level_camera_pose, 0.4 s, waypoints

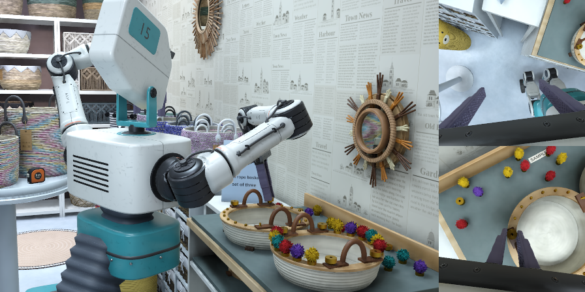R 163 364 1461, 25 97 -8, -30 0 -95, 23. L -238 118 1625, 0 100 0, 70 0 -71, 128. Base. Camera 1274, 0 14 99, 100 -2 0
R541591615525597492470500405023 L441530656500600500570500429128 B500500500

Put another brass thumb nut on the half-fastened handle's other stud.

R541591615519598498491500400038
